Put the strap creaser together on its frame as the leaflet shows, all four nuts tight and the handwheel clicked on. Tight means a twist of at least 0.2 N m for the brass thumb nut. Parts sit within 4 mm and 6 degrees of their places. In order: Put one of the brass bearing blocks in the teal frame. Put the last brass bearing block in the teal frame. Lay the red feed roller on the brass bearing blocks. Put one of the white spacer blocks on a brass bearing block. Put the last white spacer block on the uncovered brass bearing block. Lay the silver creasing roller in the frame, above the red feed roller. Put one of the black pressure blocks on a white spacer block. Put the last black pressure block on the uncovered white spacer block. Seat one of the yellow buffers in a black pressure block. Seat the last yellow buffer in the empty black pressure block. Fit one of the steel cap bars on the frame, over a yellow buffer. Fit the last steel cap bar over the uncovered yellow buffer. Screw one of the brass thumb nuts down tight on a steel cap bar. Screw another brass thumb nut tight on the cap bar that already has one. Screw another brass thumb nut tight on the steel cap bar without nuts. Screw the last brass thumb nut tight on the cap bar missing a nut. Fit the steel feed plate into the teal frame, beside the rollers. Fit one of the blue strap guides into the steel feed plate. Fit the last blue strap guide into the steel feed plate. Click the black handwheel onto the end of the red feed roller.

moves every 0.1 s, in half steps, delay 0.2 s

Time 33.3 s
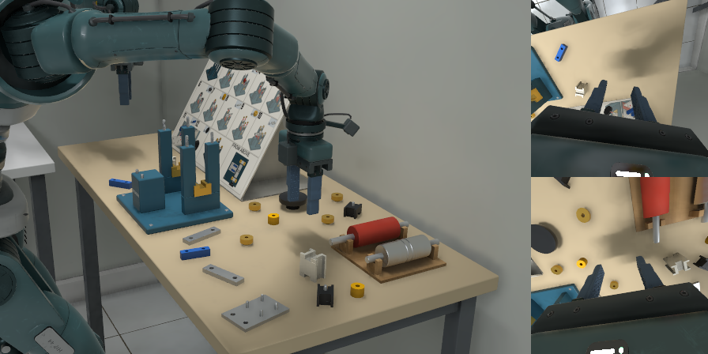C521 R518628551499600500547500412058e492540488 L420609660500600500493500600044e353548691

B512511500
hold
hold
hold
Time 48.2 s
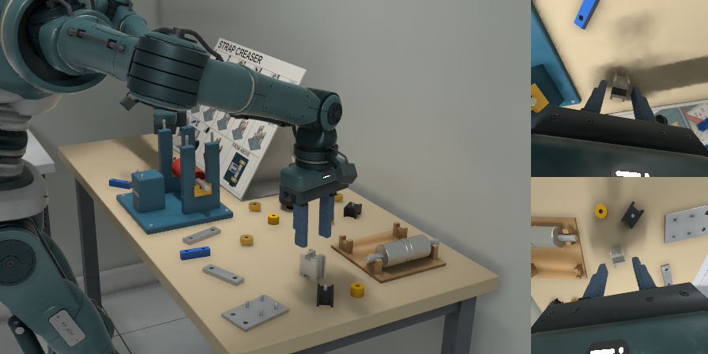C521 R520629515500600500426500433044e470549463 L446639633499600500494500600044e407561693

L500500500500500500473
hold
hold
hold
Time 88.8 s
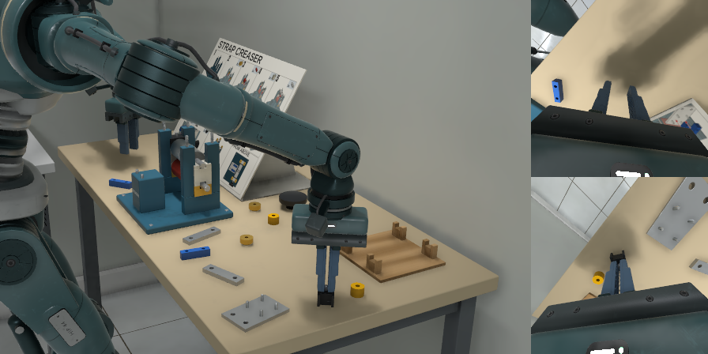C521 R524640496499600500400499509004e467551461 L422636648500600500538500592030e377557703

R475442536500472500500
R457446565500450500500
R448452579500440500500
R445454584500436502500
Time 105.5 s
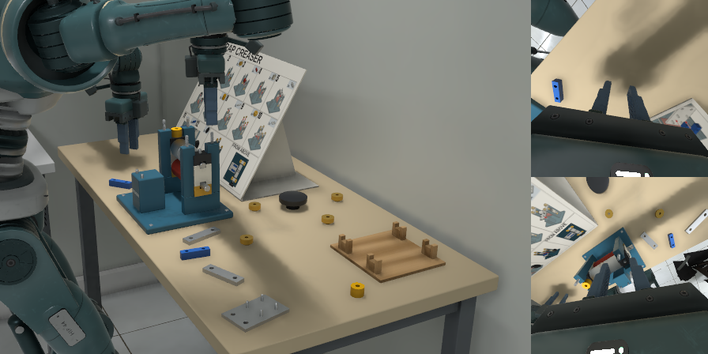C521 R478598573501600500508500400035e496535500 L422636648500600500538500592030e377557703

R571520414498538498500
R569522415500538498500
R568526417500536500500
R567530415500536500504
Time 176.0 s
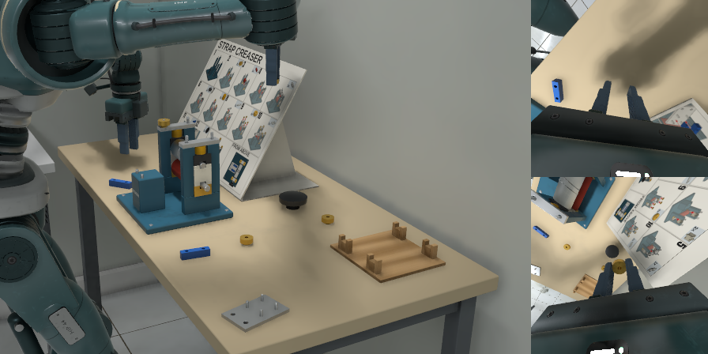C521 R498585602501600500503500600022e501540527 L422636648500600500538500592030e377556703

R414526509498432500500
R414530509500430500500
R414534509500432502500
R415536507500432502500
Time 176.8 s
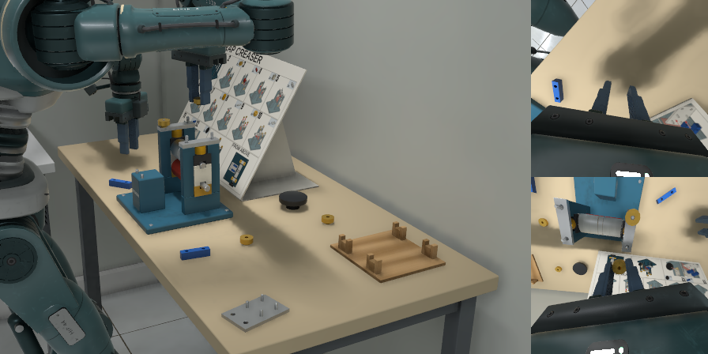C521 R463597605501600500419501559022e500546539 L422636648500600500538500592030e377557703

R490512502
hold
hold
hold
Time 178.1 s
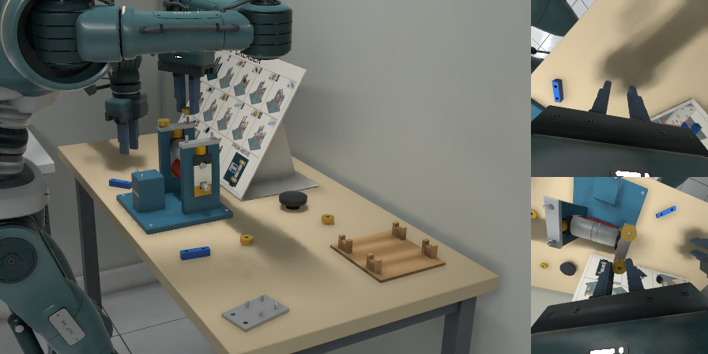C521 R460601605500600500415500552022e500548540 L422636648500600500538500592030e377557703

R500510500
R500510500
R500510500
R500510500
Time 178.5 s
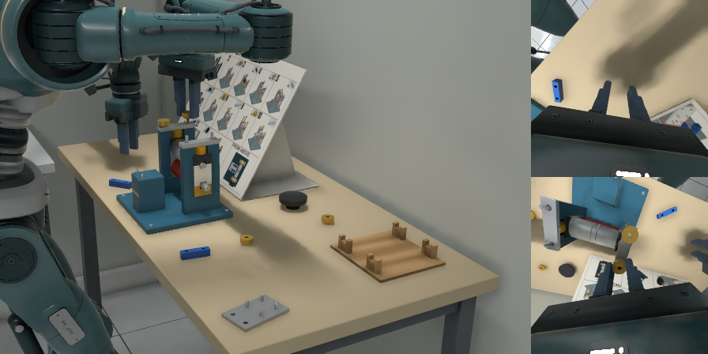C521 R460604604500600500415500552022e500550540 L422636648500600500538500592030e377557703

R500510500
R500510498
R500500500
hold
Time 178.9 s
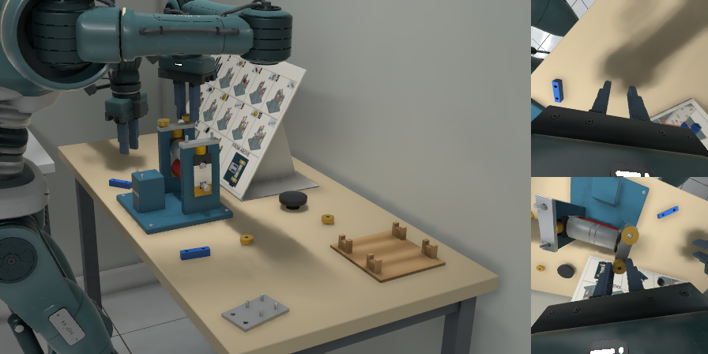C521 R460605605500600500415500552022e500550540 L422636648500600500538500592030e377557703

hold
hold
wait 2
R500500498498548500500
R500500498498594500500
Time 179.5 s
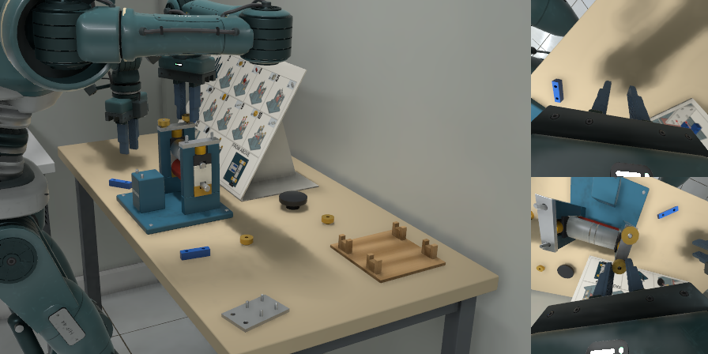C521 R460605605500600500415500552022e500550540 L422636648500600500538500592030e377557703

R500500498498612500500
R500500498498614500500
R500500500498614500500
R500500500498614500500
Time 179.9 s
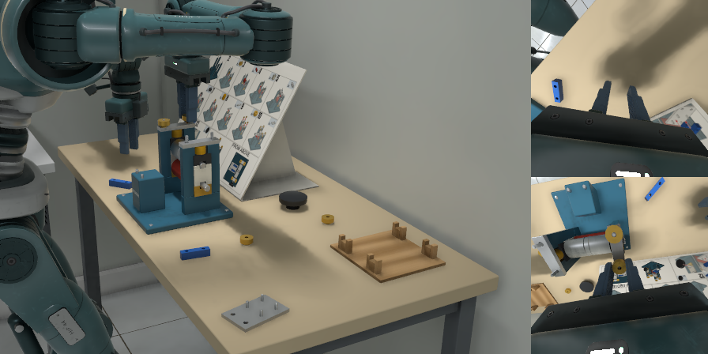C521 R460605605500600500454500589022e500551540 L422636648500600500538500592030e377557703

R500500500498614500500
R500500498498614500500
R500500498498614500500e500498500
R500500500498616500500
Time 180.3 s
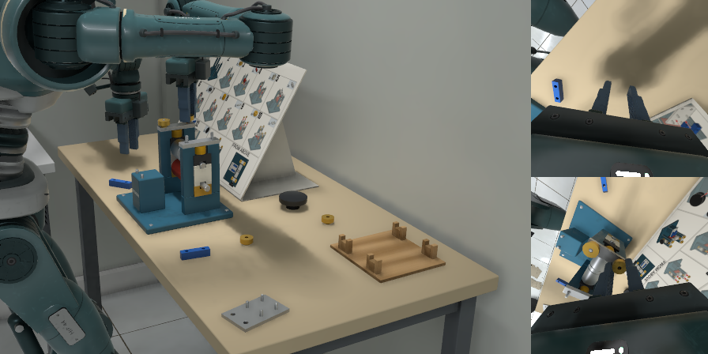C521 R460605605500600500535501593022e500552540 L422636648500600500538500592030e377557703

R500500500498614500500
R500500500498614500500
R500500500498614500500
R500500500498616500500e500494502
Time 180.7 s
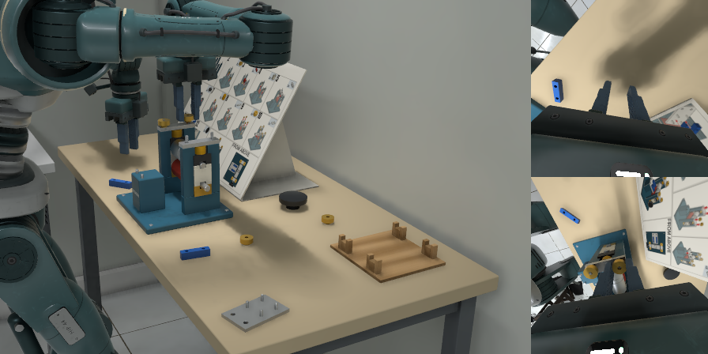C521 R460605605500600500593500536022e500552540 L422636648500600500538500592030e377557703

R500500500498616500500
R500500500498614500500
R500500500498614500500
R500498500498614500500
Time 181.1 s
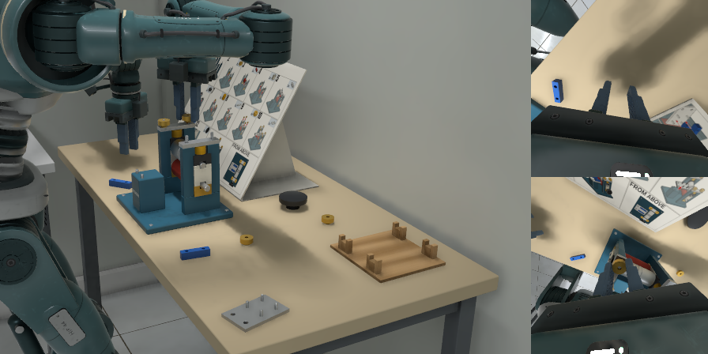C521 R460605605500600499589500454022e500551540 L422637648500600500538500592030e377557703

R500498500498616500500
R500498500498616498500
R500498500498614498500
R500498500498606500500
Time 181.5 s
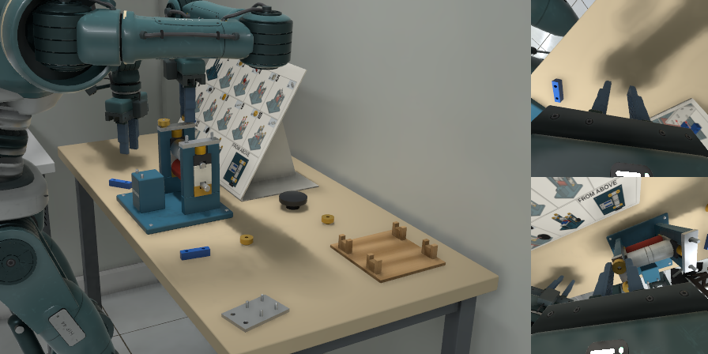C521 R460605605499600499515499401022e500552540 L422636648500600500538500592030e377557703

R500498500498568500500
R500498498498526500500
hold
hold
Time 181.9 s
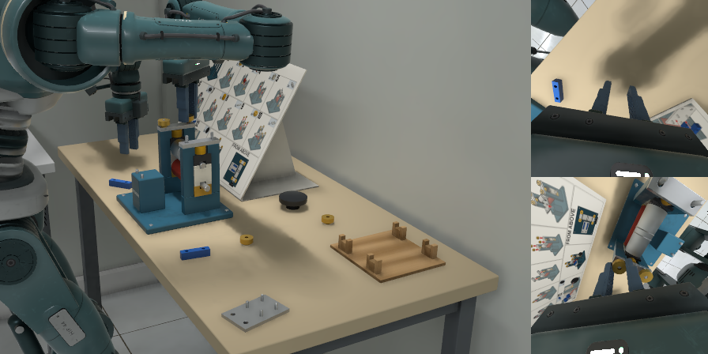C521 R460605605499600499456499410022e500553540 L422636648500600500538500592030e377557703

R500498500500452500515
R500498500500402500510
R500500500500382500500
R500502500500380500500
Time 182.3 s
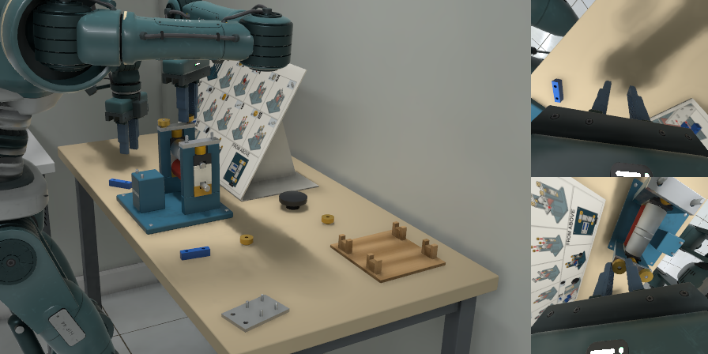C521 R460605605499600500467499406026e500553540 L422636648500600500538500592030e377557703

R500500500500380500500
R500500498500378500500
R500500500500380500500
R500500500502380500500
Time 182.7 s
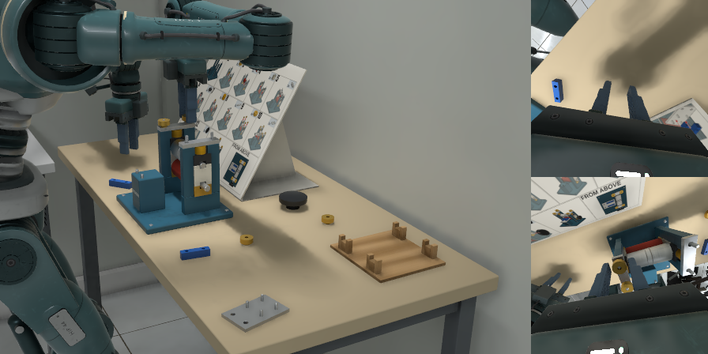C521 R460605605500600499560499420032e500552541 L422636648500600500538500592030e377557703

R500500500502380502500
R500500500500378502500e500490500
R500500500500380500500
R500500500500380500500
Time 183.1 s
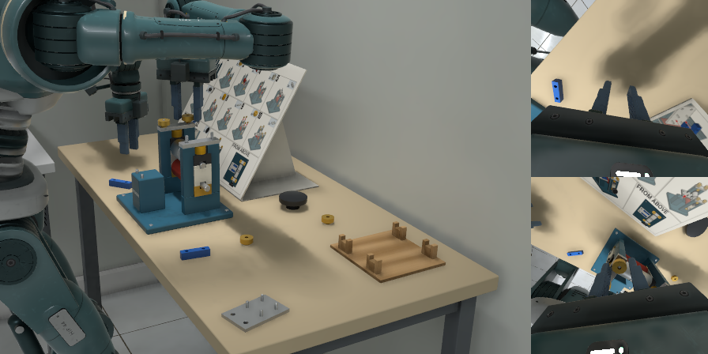C521 R460605604500600500599500485032e500552540 L422636648500600500538500592030e377557703

R500500500500380500500
R500500500500380500500
R500500500502380500500
R500500500502378500500
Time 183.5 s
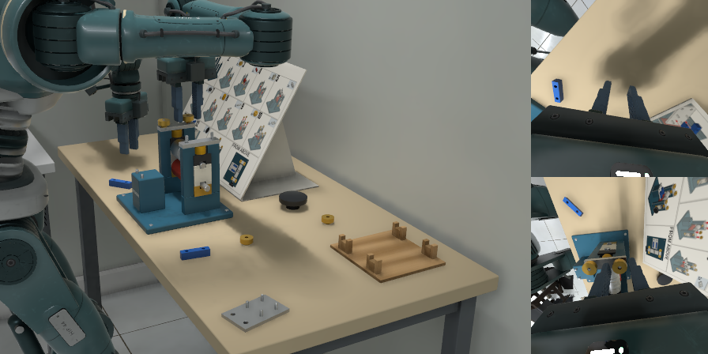C521 R460605604500600499574501567032e500551541 L422636648500600500538500592030e377557703

R500500500500380500500
R500500500500380500500
R500500500500380500500
R500500500500378500500
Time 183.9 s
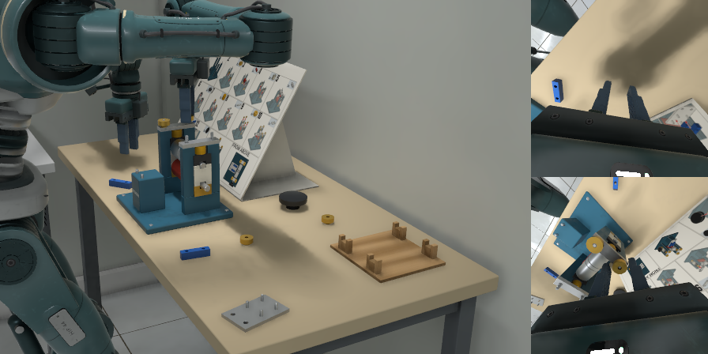C521 R460605604500600500484500599032e500551540 L422636648500600500538500592030e377557703

R500500500500378500500
R500500500500378500500e500490500
R500500500500380500500
R500500500500398500481
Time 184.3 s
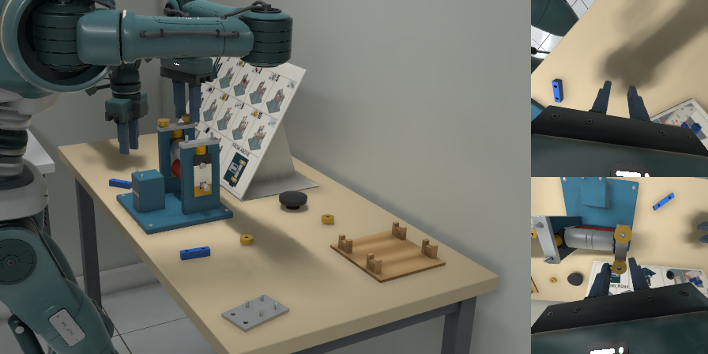C521 R460605604500600500420500560032e500551540 L422636648500600500538500592030e377557703

R500500500500478500500
R500500500500564500500
R500500500500612500500
R500500500500622500500
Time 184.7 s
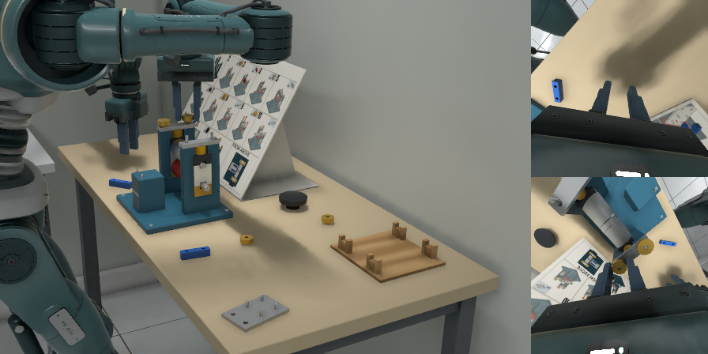C521 R460605604500600499400500504025e500550540 L422636648500600500538500592030e377557703

R500500500498622500500
R500500500498620500500
R500500500500620500500
R500500500500620500500
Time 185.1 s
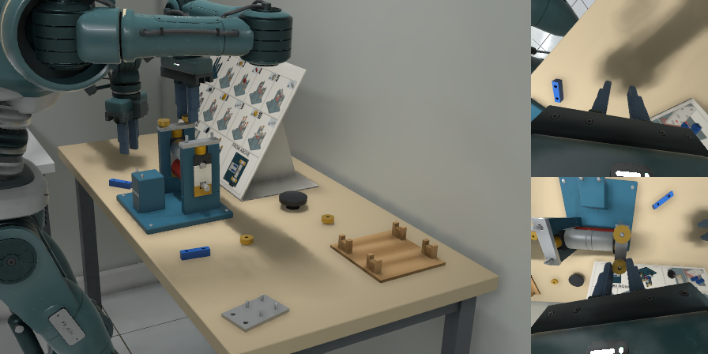C521 R460605605500600499445500584024e500551540 L422636648500600500538500592030e377557703

R500500500498620500500e502496498
R502500500498620500500
R502500500498620500500
R502500498498622500500
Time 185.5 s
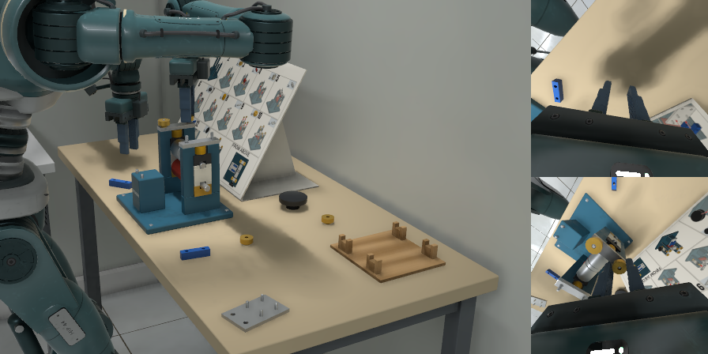C521 R460605605499600500520500598024e500551540 L422636648500600500538500592030e377557703

R500500498498622500500
R500500498498620500500
R500500498498620500500
R500500498498620500500
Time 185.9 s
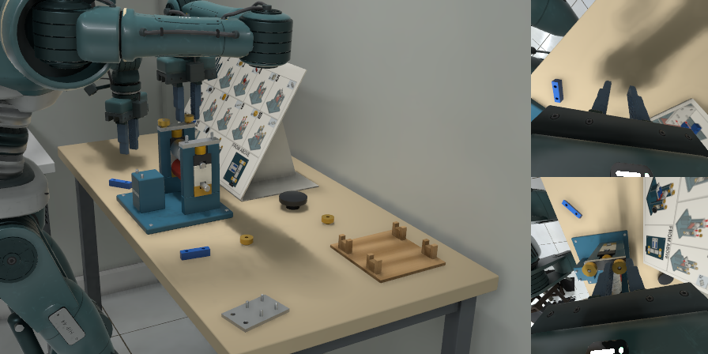C521 R460605605500600500588500547024e500552540 L422636648500600500538500592030e377557703

R500500498498620500500e502498498
R500500498498620500500
R500500498498620502500
R500500498498620502500
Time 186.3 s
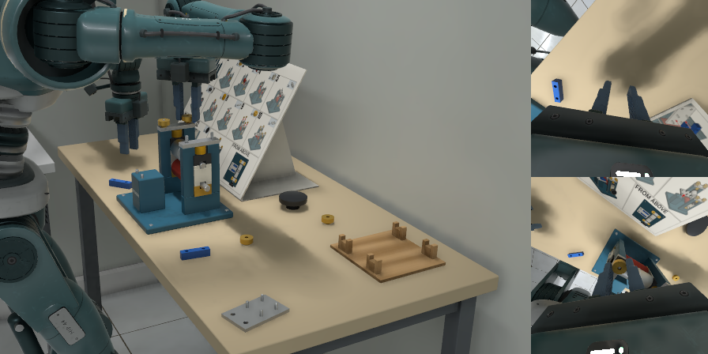C521 R460605605500600500587500452024e500552540 L422636648500600500538500592030e377556703

R500500498498622500500
R500500498500622500500e502498498
R500500498500620500500
R500500498498612500500
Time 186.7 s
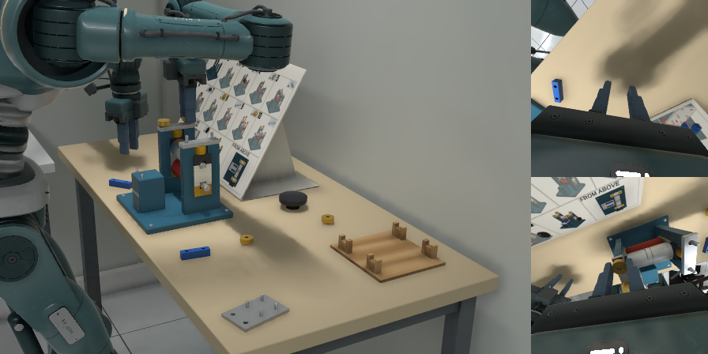C521 R460605605500600500518500402024e500553540 L422636648500600500538500592030e377557703

R500500498498572500500
hold
R500500500500504500500
hold
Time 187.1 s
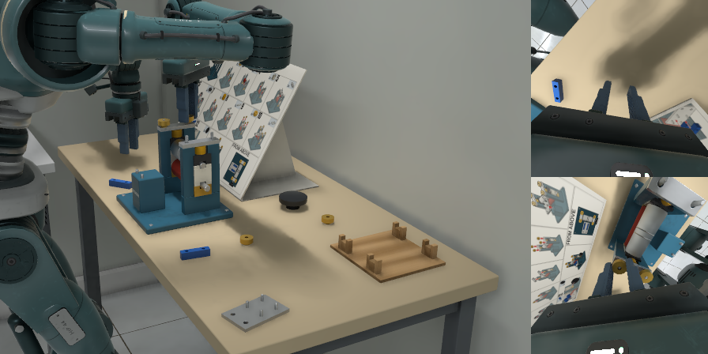C521 R460605605500600500455500411024e500553540 L422636648500600500538500592030e377557703

hold
R500500500498450500514
R500500500500402500508
R500500500500382500500
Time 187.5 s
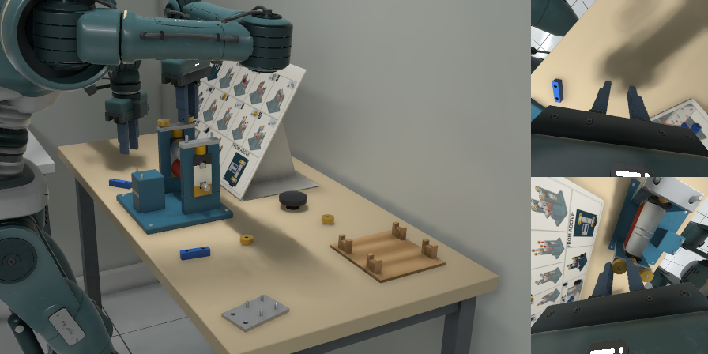C521 R460605604500600499467499405027e500553540 L422636648500600500538500592030e377557703

R500500500500380500500
R500500500500378500500
R500500500500380502500
R500500500500380502500
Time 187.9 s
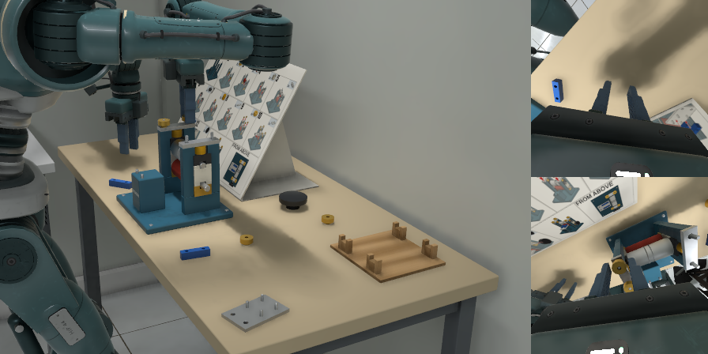C521 R460605604500600499542499409032e500553540 L422636648500600500538500592030e377557703

R500500500502380500500
R500500500502378500500
R500500500500380500500
R500500500500380500500
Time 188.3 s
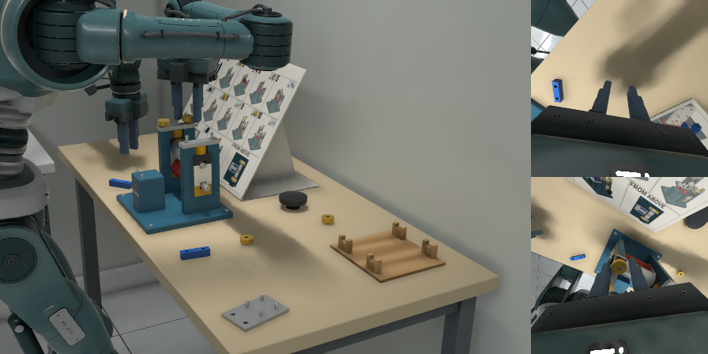C521 R460605604500600500599500486032e500552540 L422636648500600500538500592030e377557703

R500500500500378500500
R500500500500380500500e502490498
R500500500500380500500
R500500500500380500500
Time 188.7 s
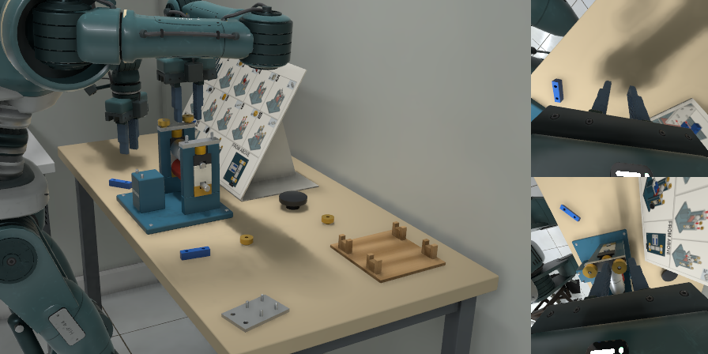C521 R460605605500600499574501567032e500551540 L422636648500600500538500592030e377557703

R500500500500378502500
R500500500500380502500
R500500500500380500500
R500500500500380500500
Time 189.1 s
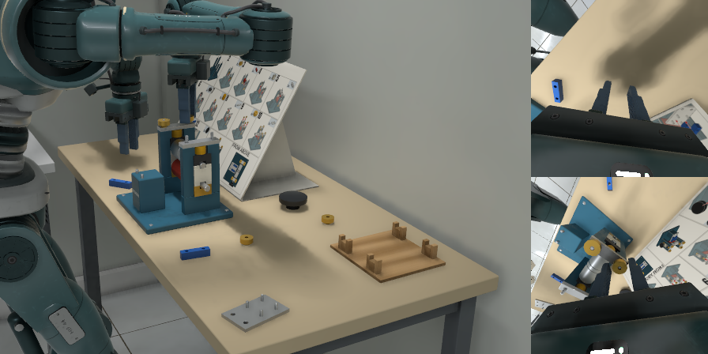C521 R460605604499600499494501600032e500551540 L422636648500600500538500592030e377556703

R500500500500380500500
R500500500500378500500
R500500500500380500500
R500500500500380502500
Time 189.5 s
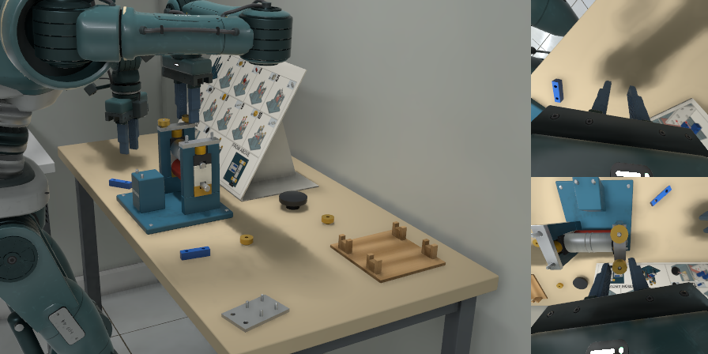C521 R460605604500600499427501568032e500551540 L422636648500600500538500592030e377556703

R500500500500394502481
R500500500500476500500
R500500500500568500500
R500500500500612500500
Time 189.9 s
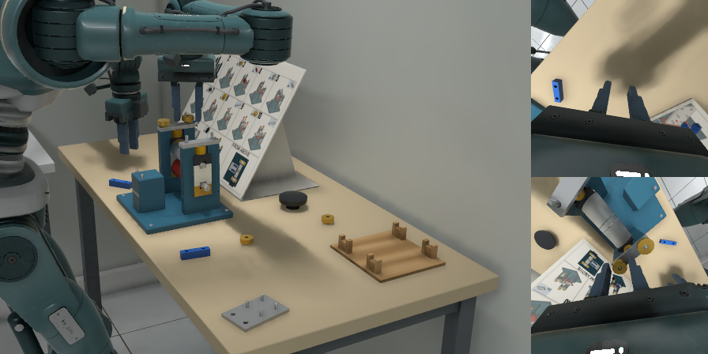C521 R460605604499600499400499503023e500550540 L422636648500600500538500592030e377556703

R500500500500620498500
R500500500500620498500e499496504
R500500500500622500500
R500500500500622500500
